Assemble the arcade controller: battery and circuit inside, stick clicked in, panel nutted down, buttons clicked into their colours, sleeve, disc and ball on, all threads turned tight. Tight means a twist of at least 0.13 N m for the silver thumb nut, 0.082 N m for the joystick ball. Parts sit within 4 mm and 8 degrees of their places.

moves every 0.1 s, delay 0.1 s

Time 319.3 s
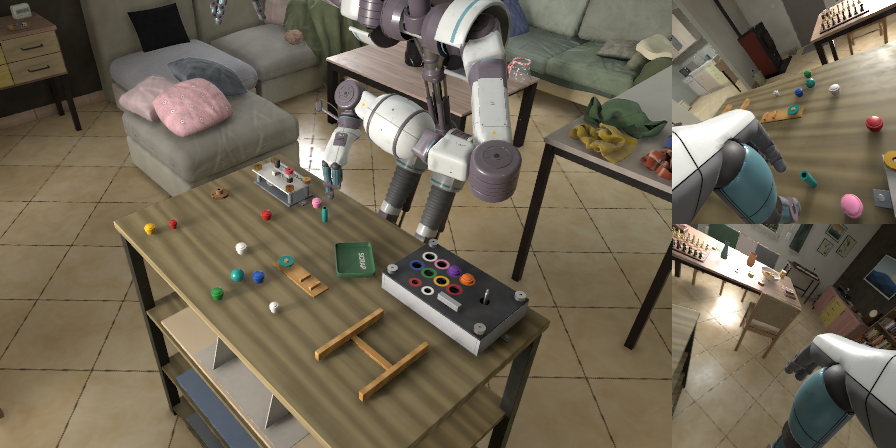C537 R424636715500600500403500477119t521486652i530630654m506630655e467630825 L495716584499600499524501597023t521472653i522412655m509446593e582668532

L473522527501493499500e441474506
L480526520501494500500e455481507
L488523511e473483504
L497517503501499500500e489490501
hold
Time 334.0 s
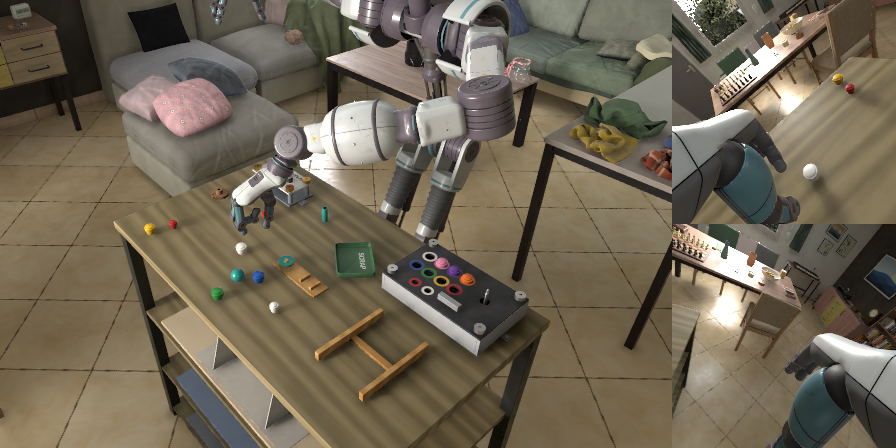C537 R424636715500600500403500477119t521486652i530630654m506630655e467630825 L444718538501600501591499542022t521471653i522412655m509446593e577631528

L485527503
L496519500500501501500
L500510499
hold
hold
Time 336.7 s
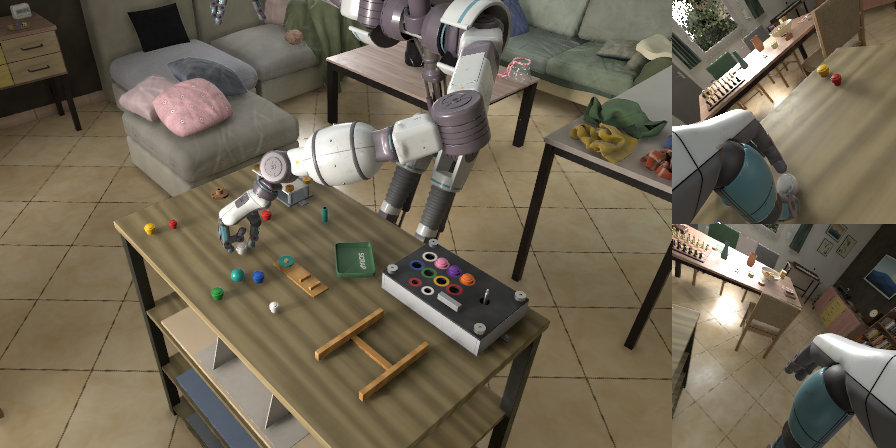C537 R424636715500600500403500477119t521486652i530630654m506630655e467630825 L436734540500600500593500538015t521466653i523415655m509446593e568640530

Lt500496500i501504500
Lt500496500i501504500
Lt500499500i500501500
Lt500495499i500504499m500500498
Lt501492497i501508498m500501496
L500495500t501490497i501510498e500494500
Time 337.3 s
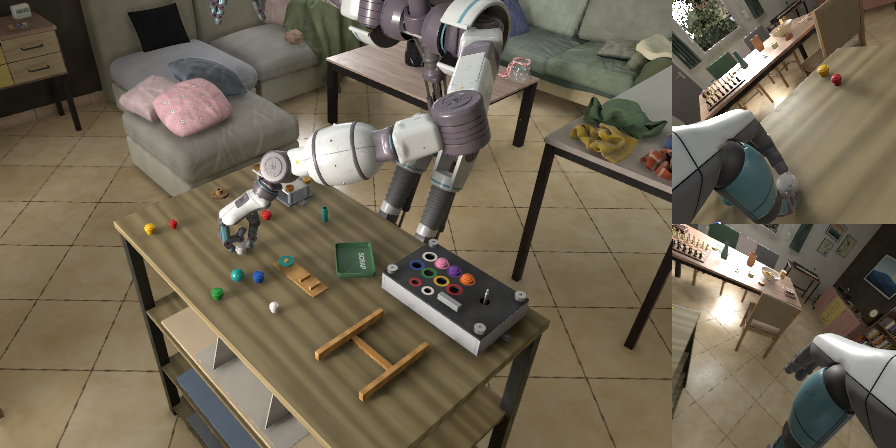C537 R424636715500600500403500477119t521486652i530630654m506630655e467630825 L436734540500600500593500538011t521463654i523418655m509446592e568640530

L500486500t501490497i501511497m500500496e502489499
L507474499m500500496e509484497
L520468498m500500496e524482493
L534466495i501510498m500500496e537481491
L545472492e547484491
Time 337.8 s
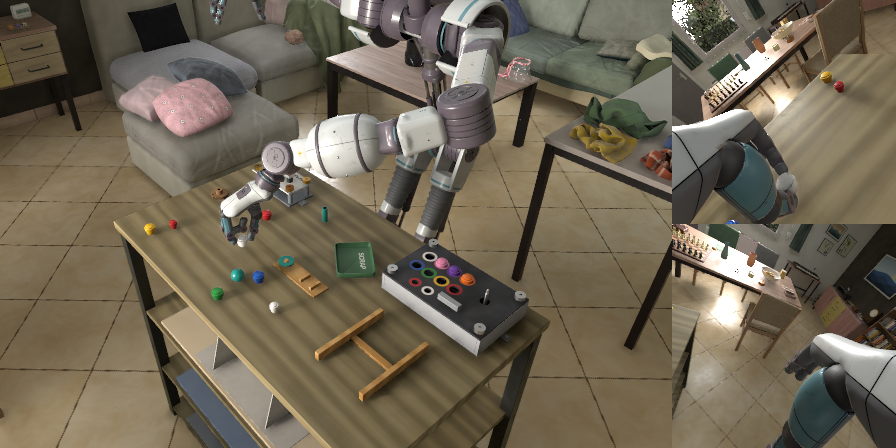C537 R423636715500600500403500477119t521486652i530630654m506630655e467630825 L440724540500600500593501538010t521463653i523419654m509446586e576633528

L551477491m500500496e554487492
L554483490e555490495
L555487491501499499500t501490498m500500497e557493497
L555488491m500499497e558494500
L557491491e560497502
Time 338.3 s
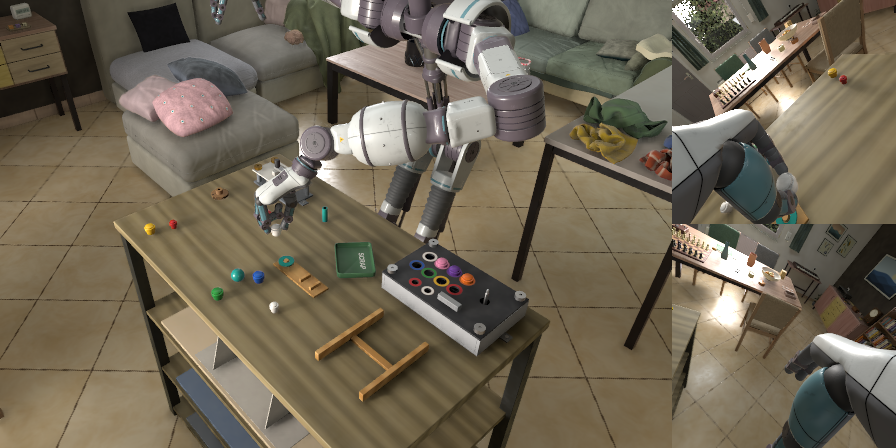C537 R424636715500600500403500477119t521486652i530630654m506630655e467630825 L466714535499600500592501539010t521463653i523419655m509446581e604628525

L557491490e559498505
L557491490e559499509
L556491491e559500512
L555490490e560501515
L556495491e559505517
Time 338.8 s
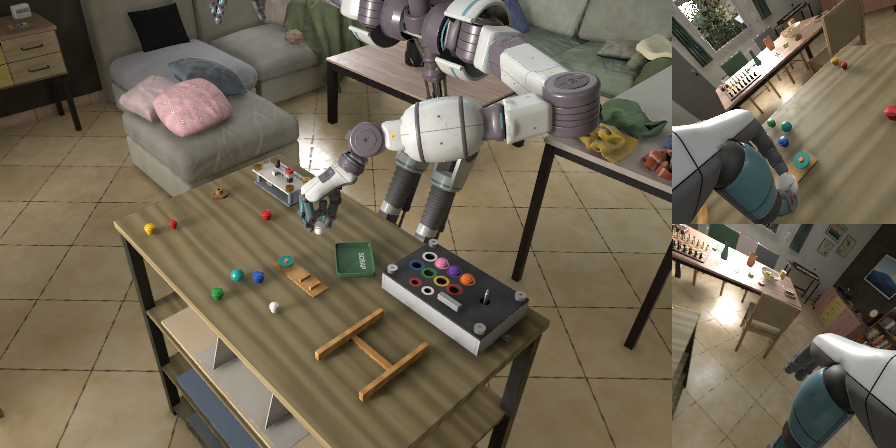C537 R424636715500600500403500477119t521486652i530630654m506630655e467630825 L494709530499600500592501539010t521463653i523419655m509445579e634628529

L555491490e557504520
L556491491
L556491491
L556491491
L557495490500499499500
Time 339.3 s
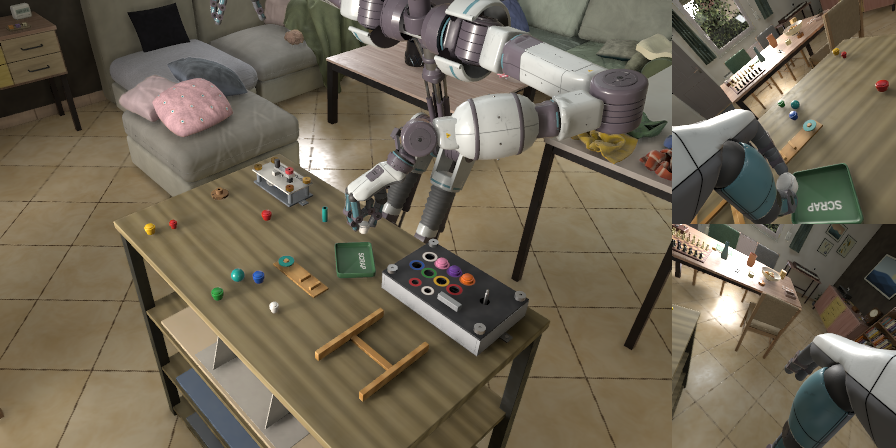C537 R424636715500600500403500477119t521486652i530630654m506630655e467630825 L522705524499600500592501539010t521463653i523419655m509445579e663632541

L556498490
L555503490
L554510491
L548519492
L538529493e525509523
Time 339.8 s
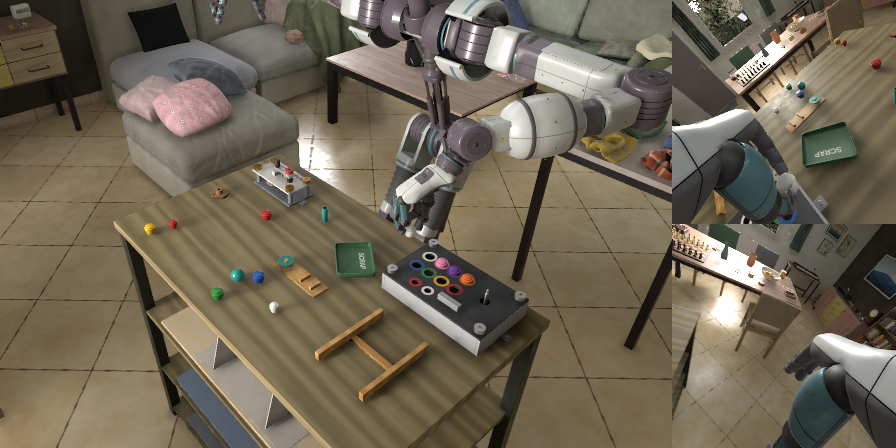C537 R424636715500600500403500477119t521486652i530630654m506630655e467630825 L549706519500600500592500539010t521463653i523419655m509445579e685638558

L524533495
L511530497
L503519499
L500509500
L499502500500499500500
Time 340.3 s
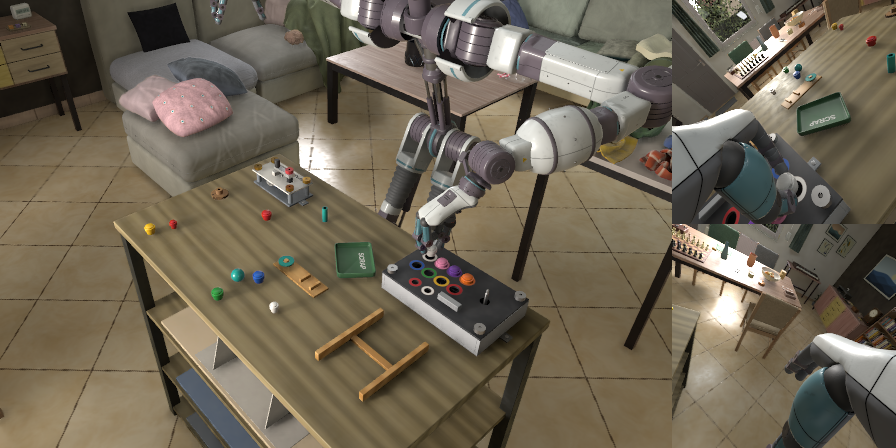C537 R424636715500600500403500477119t521486652i530630654m506630655e467630825 L558719517500600500592500539010t521463653i523419655m509445579e688639561

hold
hold
L500501501
L500502502
L500504502
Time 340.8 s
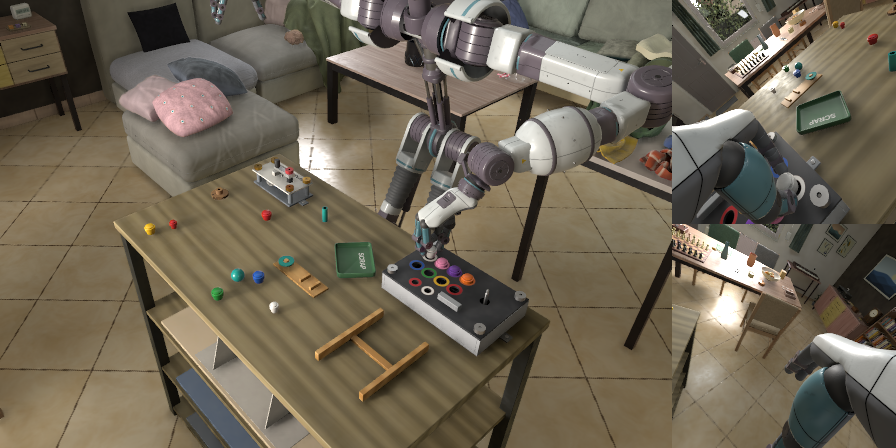C537 R424636715500600500403500477119t521486652i530630654m506630655e467630825 L558720518500600500592500540010t521463653i523419655m509445579e688639561

L500505501500500501500
L500507500
L501507499
L500505500
hold
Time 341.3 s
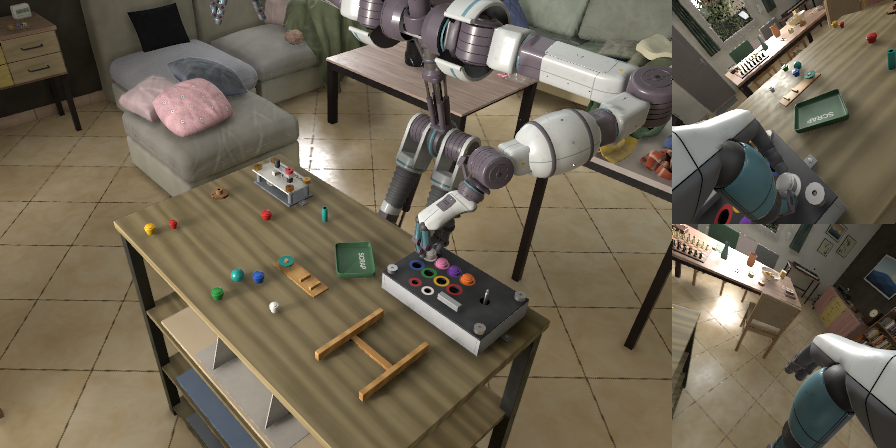C537 R424636715500600500403500477119t521486652i530630654m506630655e467630825 L558722518499600500592501540010t521463653i523419655m509445579e688639561

hold
Lt502495499i501505499
Lt501500500i500501500
Lt500501500i500499500
hold
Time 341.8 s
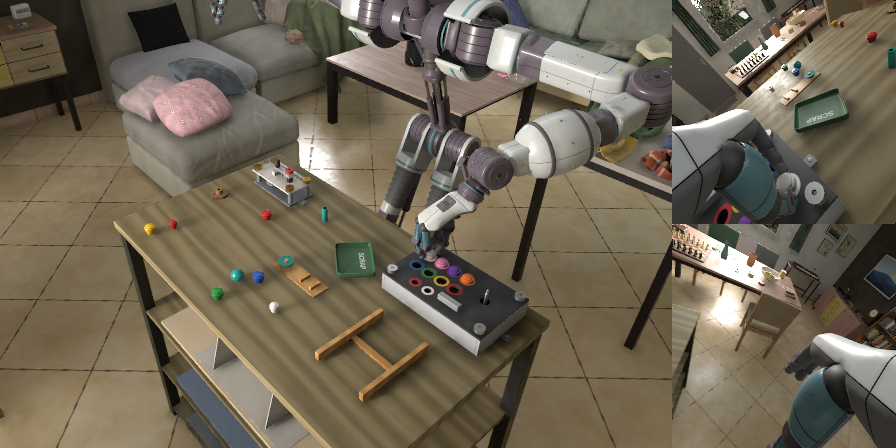C537 R424636715500600500403500477119t521486652i530630654m506630655e467630825 L558722518499600500592501540012t521464653i523418655m509445579e688639561

Lt500501500i500499500
Lt500501500i500499500
Lt500504500i499496500
Lt500505500
Lt500505500i499496500
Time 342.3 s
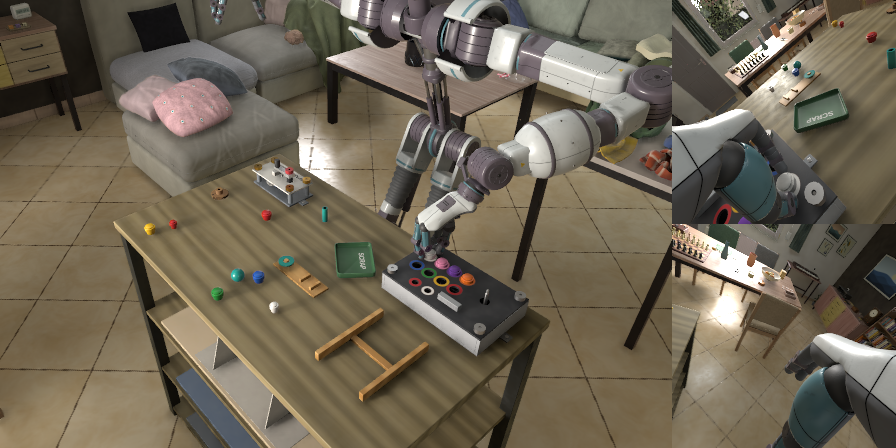C537 R424636715500600500403500477119t521486652i530630654m506630655e467630825 L558722518499600500592501540016t521466653i522414655m509445579e688639561

hold
L500496500
L500488500
L500485500i500501500m500501503
L500490500i500502500m500500507
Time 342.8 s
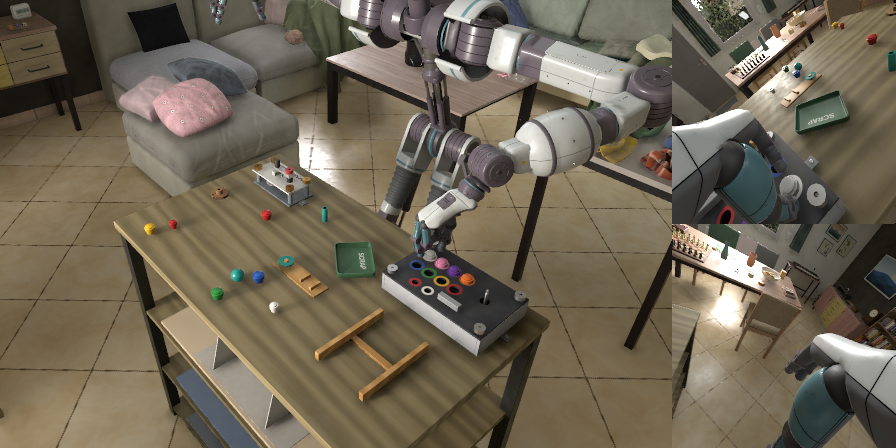C537 R424636715500600500403500477119t521486652i530630654m506630655e467630825 L558719518499600500592501540020t521469653i522412655m509445579e689639562

Lm500499509
Lm500500508
Li500501500m500500503
Lt500499500i500503500m500500505
L500500499t501495500i501506500
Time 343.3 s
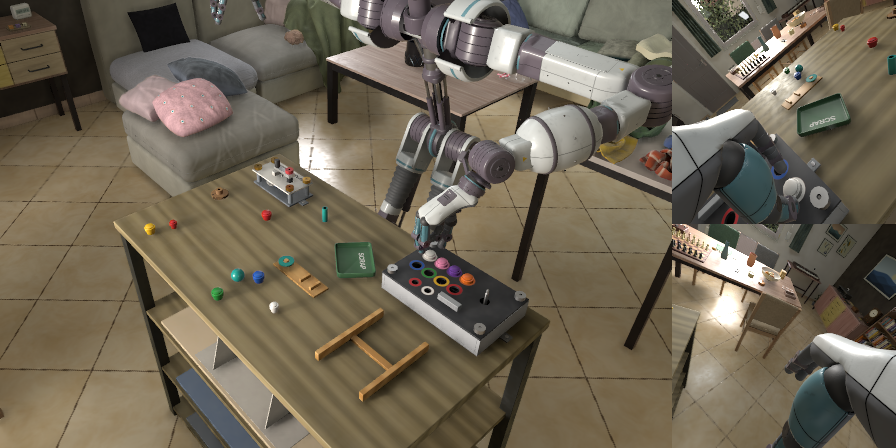C537 R424636715500600500403500477119t521486652i530630654m506630655e467630825 L558718518499600500592501540019t521470653i522415655m509446589e689639562

L499501498500500499500i501506500
Li501506500
Lt500497500i501506500
Lt500497500i501506500
Lt500496500i501506500
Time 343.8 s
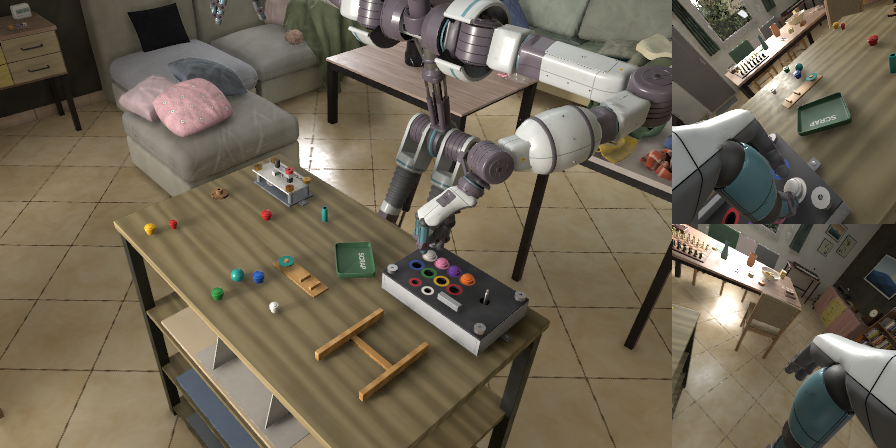C537 R424636715500600500403500477119t521486652i530630654m506630655e467630825 L558718517500600500592500540009t522464653i524424655m509445593e688639561

Lt500496500i500505500
L500501500t500496500
Lt500496500
L500501500t500496500
Lt500496500
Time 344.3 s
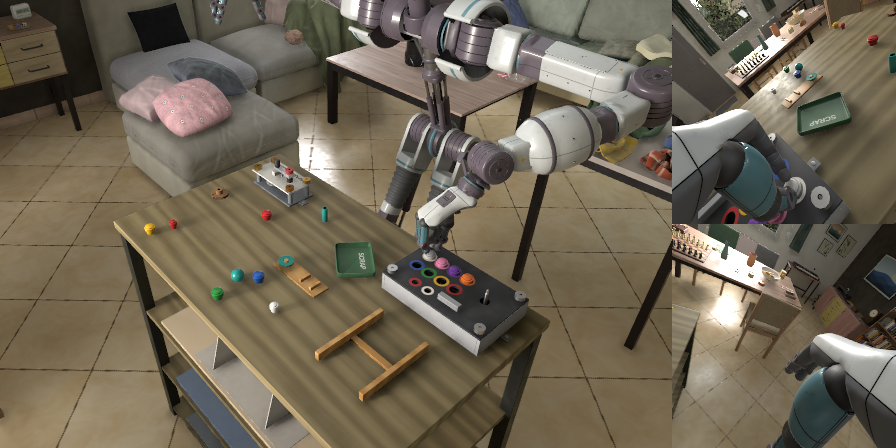C537 R424636715500600500403500477119t521486652i530630654m506630655e467630825 L558719517500600500592500540000t522458653i524429655m509445593e688638561

L500501500t500498499i501504499
L500503500t500492498i501510497m500500497
L500506500t499499500i500499500m499500500
L500508500t500496499i500502499m500501500
L501512500t501492497i501507497m500500497
